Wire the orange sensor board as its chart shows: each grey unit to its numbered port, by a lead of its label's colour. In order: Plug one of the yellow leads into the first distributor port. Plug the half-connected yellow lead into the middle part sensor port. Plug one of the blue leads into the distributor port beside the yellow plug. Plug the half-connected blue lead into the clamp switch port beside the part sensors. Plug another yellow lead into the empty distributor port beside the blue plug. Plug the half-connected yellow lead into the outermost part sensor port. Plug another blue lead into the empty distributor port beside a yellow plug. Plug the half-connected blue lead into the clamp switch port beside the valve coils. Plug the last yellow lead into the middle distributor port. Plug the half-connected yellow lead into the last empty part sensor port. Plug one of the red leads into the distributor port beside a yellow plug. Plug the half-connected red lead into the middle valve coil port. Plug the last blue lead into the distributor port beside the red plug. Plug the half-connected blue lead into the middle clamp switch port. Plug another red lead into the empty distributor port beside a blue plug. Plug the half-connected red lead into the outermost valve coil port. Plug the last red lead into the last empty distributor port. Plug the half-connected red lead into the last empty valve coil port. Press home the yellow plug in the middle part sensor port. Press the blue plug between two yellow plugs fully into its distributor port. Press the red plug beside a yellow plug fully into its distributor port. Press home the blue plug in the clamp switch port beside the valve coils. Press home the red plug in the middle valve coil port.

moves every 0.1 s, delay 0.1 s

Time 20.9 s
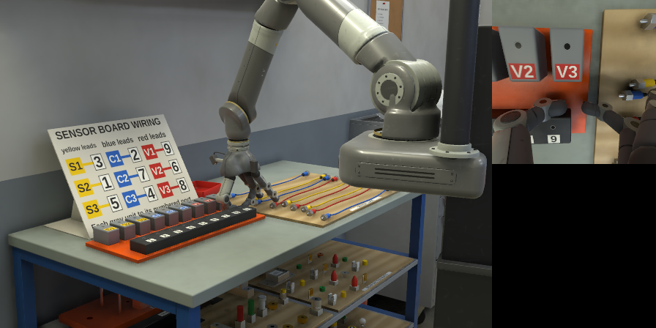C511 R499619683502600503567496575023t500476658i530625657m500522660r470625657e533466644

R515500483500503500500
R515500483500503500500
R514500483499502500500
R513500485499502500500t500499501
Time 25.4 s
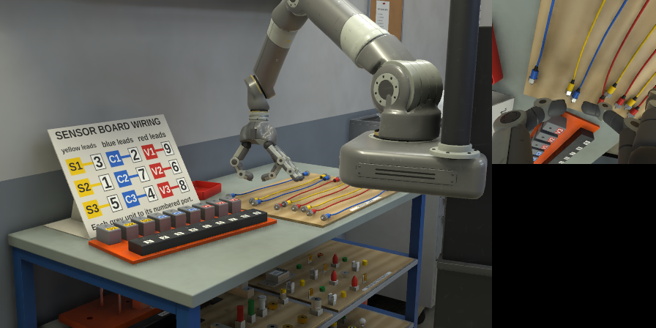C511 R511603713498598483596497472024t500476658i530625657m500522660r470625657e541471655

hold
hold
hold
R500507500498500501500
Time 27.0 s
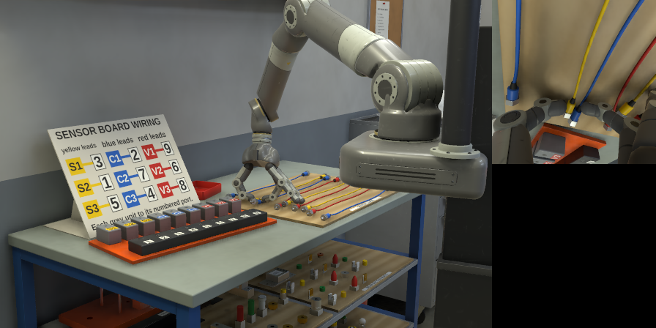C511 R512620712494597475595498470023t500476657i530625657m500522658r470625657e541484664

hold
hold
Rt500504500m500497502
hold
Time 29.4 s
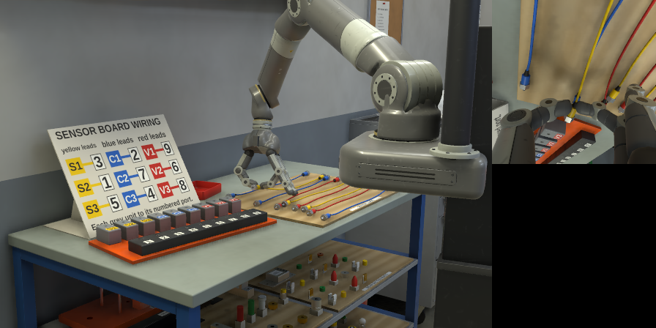C511 R512609712495597475595498470005t500484658i530602674m500513660r470605672e543477661

R499493497499494500500
R499483494499488500500
R498472490499482501500m500492496
R497464486498476501500m500493497
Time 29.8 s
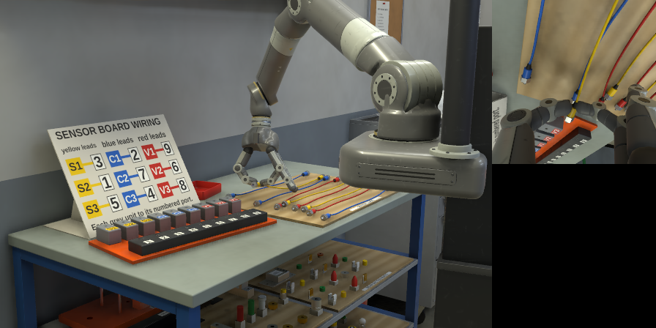C511 R512606711497596474598497478005t500484658i530604673m500513660r470607671e543475659

R496455483497470500500t500506497m500492496
R495448481497466499500m500490495
R494444480497463499500t500507496m500489494
R494443479497462499500t500508495m500487493
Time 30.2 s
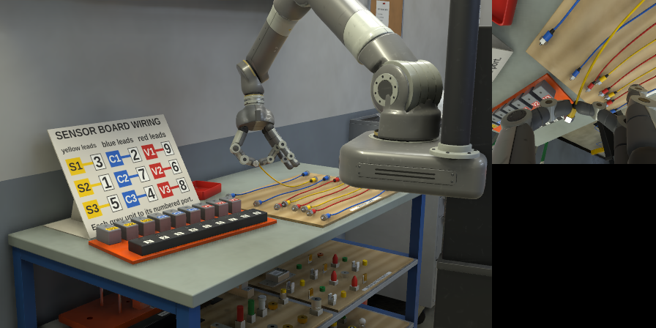C511 R511587704507596472598499521005t500485658i530604673m500513660r470608671e544465652

R495444479496463498500t500509495m500486492e505476477
R495444479496463497500t500510495m500485492e505477477
R495444480497463497500e505478474
R495444480498462497500
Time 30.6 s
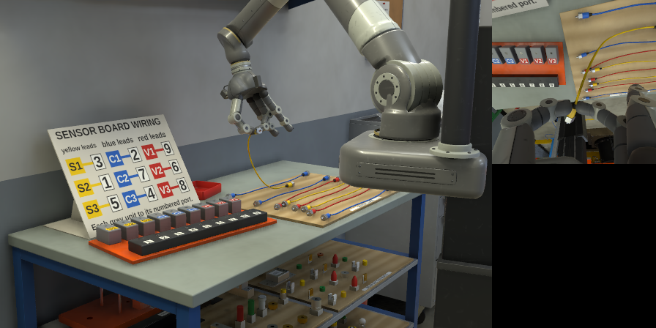C511 R509562695523595478571499571005t500485658i530604673m500513660r470608671e546453640

R497445483498462497500
R499447490498463498500
R504457504499467499500
R510468518499473501500
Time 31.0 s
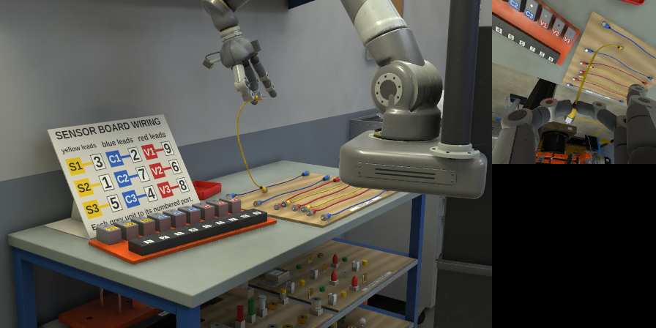C511 R507538689534594493521499598005t500485658i530604673m500513660r470608671e551443628

R516481532499480503500
R519492541499486504500
R519499544499490505500
R517501544499491505500
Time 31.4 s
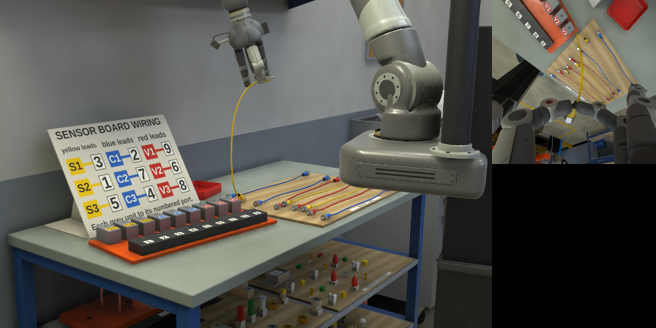C511 R514529701531595503488500599005t500485658i530604673m500513660r470608671e556441627

R514496539500486504500
R509490531500479503500
R500480517501471501500
R491472504502465499500
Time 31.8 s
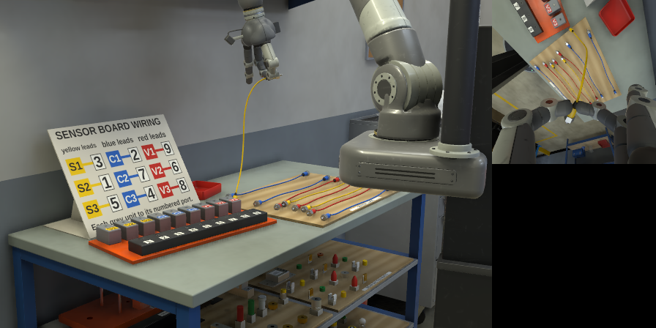C511 R519527718523597507466501594005t500485658i530604673m500513660r470608671e559443633

R484467491503463498500
R481466484504463497500
R481467482504464497500
R481469480504464498500
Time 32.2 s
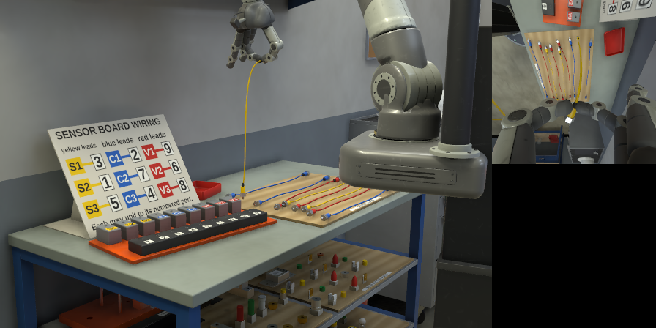C511 R513514717518596523422500562005t500485658i530604673m500513660r470608671e563438625

R482473476503465499500
R484478472501466499500
R485487468499469500500
R487495466497473500500
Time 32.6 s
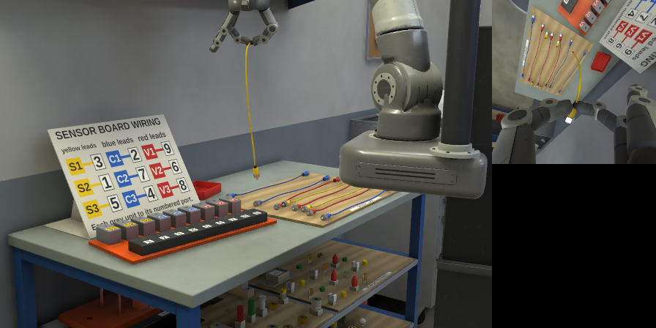C511 R505502707504594533401500512005t500485658i530604673m500513660r470608671e570432612

R490501466496477500500
R492506466495480499500
R493510466494483499500
R493512466493485498500
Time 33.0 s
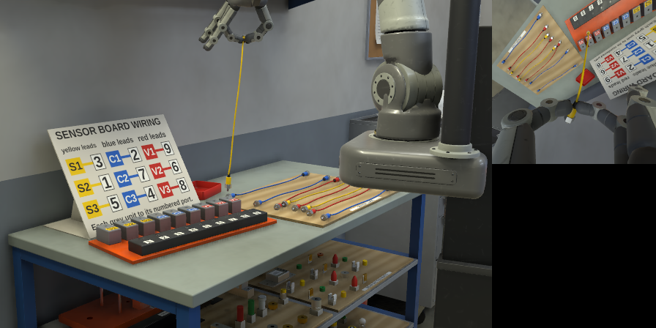C511 R500502692493596528403501475005t500485658i530604673m500513660r470608671e575429603

R494512466494486498500
R495512466494486498500
R495512466494486497500
R494512466494486497500
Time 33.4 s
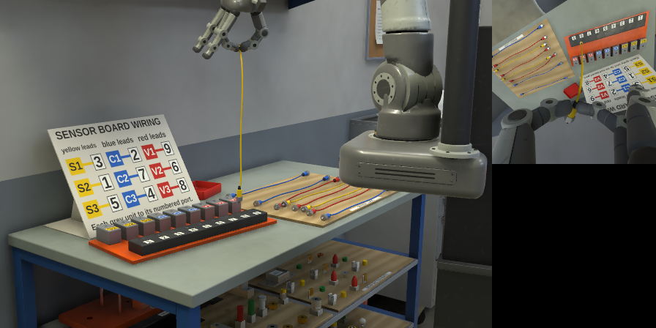C511 R497507676491598518411500454005t500485658i530604673m500513660r470608671e577428599

R494512467494486496500
R495512467495486496500
R495512467495486496500
R494513466495486496500
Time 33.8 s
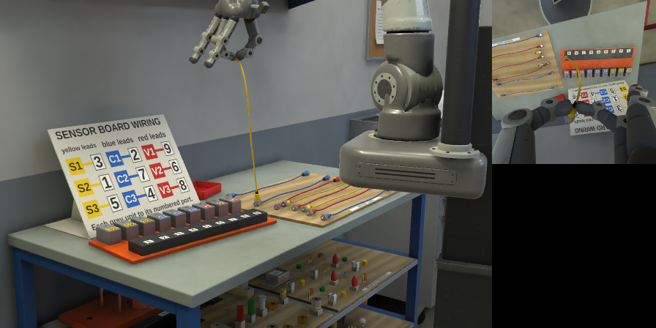C511 R495513661494599509424501436005t500485658i530604673m500513660r470608671e577428597

R494513467496486496500
R495513467496487496500
R496513468496488496500
R497515470497489496500t500508495m500487493
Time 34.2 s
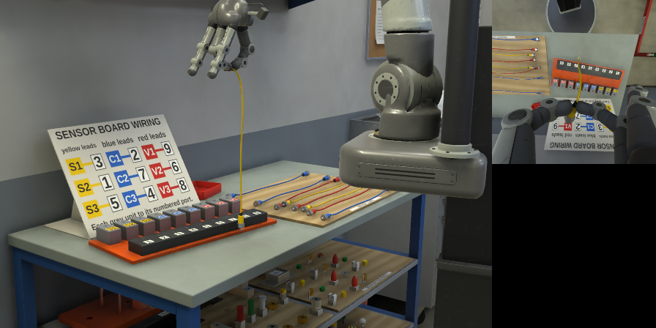C511 R492519646499600502439501421004t500485658i530604673m500513660r470608671e576428596

R498517472498490497500t500505497m500491496
R499518473498492498500m500493497
R501519475499494499500
R501521476500494500500
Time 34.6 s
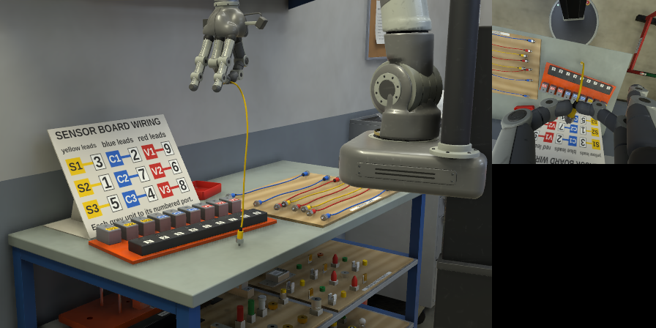C511 R492526633504600499452501412005t500485658i530604673m500513660r470608671e575428595

R496523474501492502500m500491495
R488525472501488504500t500506497m500490495
R476525471502481508500t500507496m500489494
R464525472502475512500t500508496m500487493
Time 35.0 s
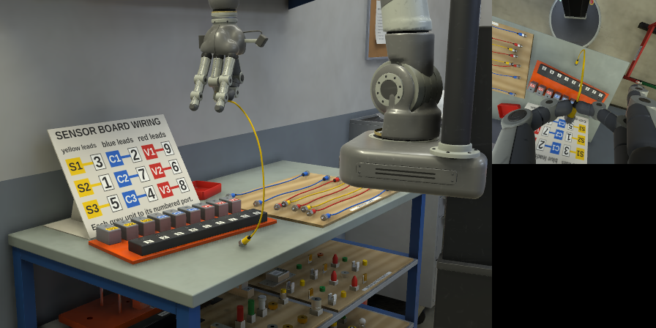C511 R489536622502600500464501407005t500485658i530605673m500513660r470608671e575428594

R457524472502472515500t500509495m500486492e487503513
R454524474500470515500t500510494m500484491e483505520
R455526479499469513500
R456530483498469510500
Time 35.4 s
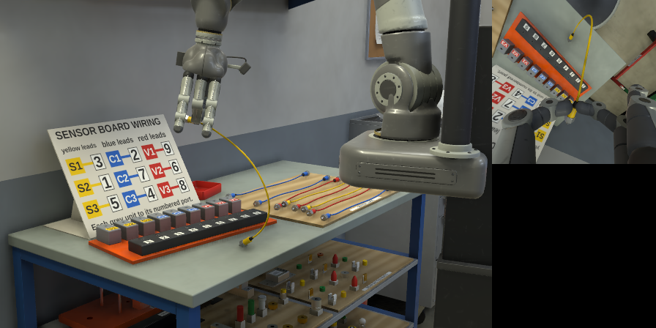C511 R471547610483599499504500400004t500485658i530605673m500513660r470608671e568430600

R461534491499470504500e456521536
R467537500502472497500e450527532
R475537506506478490500e446531519
R481535508511483484500
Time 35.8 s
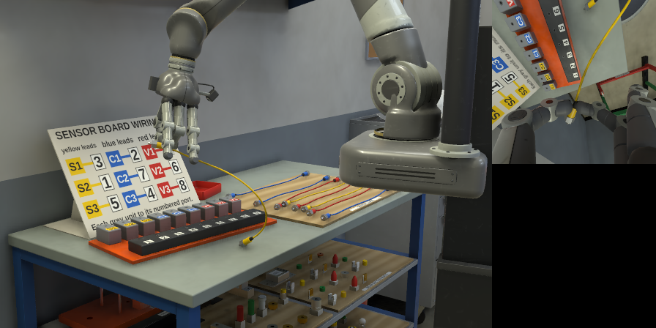C511 R455562605482598490548500412004t500485658i530605672m500513660r470608671e549439615

R486532506515487481500
R490528503518492479500e444539487
R493525501520495477500e444544477
R495523501522497477500e445548465
